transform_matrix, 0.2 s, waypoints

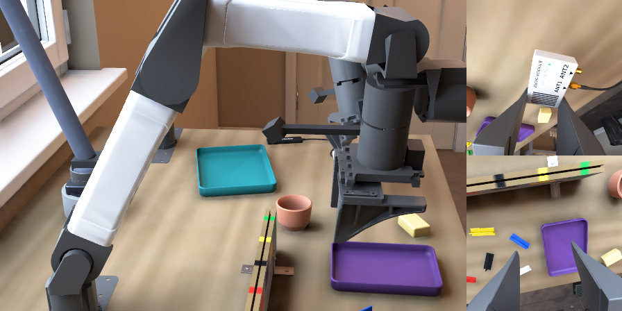R 401 -229 119, -5 12 -99, 0 99 12, 75. L 452 76 67, 21 -19 -96, 93 34 14, 44. Camera 344 -998 538, -9 91 -40, 100 9 -3
right matrix: -0.999 -0.005 -0.047 0.401 -0.010 0.993 0.118 -0.229 0.046 0.118 -0.992 0.119; gripper: 0.075
left matrix: -0.300 0.930 0.211 0.452 0.921 0.340 -0.190 0.076 -0.248 0.137 -0.959 0.067; gripper: 0.044

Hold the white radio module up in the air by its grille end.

right matrix: -0.999 -0.019 -0.041 0.401 -0.026 0.986 0.162 -0.205 0.037 0.163 -0.986 0.121
left matrix: -0.172 0.955 0.242 0.444 0.952 0.225 -0.209 0.078 -0.254 0.195 -0.947 0.071; gripper: 0.034
